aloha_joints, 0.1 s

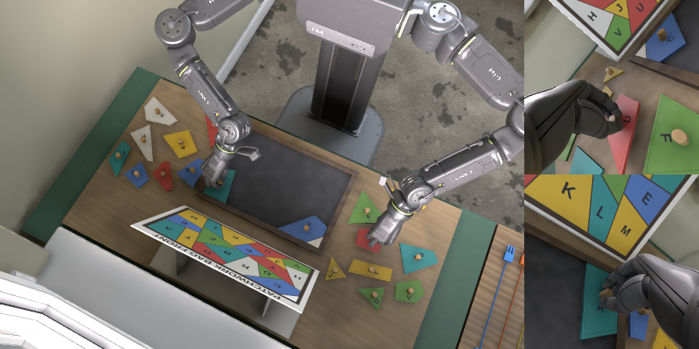R joints 78 38 -103 101 38 -71 96, 557 -150 40, -1 2 -100, 96 -29 -2, 9, tips 12 28 105, 21 50 106, 6 49 106, -8 32 51, -18 35 44. L joints 85 70 -112 110 48 -37 51, 510 300 49, 0 0 -100, -98 20 0, 6, tips 13 -30 105, 20 -46 105, 5 -51 107, -8 -31 53, -18 -33 48. Torso joints 673. Base. Camera 933 196 1280, -33 -19 -92, -45 89 -1
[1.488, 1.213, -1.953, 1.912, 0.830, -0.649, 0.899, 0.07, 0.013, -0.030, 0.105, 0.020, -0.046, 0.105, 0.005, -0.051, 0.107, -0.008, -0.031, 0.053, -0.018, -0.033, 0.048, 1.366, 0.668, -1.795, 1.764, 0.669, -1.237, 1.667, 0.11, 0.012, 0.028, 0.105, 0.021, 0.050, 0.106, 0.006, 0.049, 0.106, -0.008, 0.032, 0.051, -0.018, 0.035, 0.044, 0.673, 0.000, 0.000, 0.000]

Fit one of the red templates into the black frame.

[1.534, 1.223, -1.930, 2.038, 0.859, -0.729, 0.872, 0.00, 0.014, -0.037, 0.103, 0.020, -0.044, 0.104, 0.005, -0.046, 0.105, -0.008, -0.031, 0.053, -0.018, -0.033, 0.048, 1.364, 0.667, -1.795, 1.761, 0.668, -1.236, 1.667, 0.16, 0.012, 0.026, 0.105, 0.021, 0.053, 0.106, 0.006, 0.052, 0.106, -0.008, 0.032, 0.051, -0.018, 0.035, 0.044, 0.673, 0.000, 0.000, 0.000]
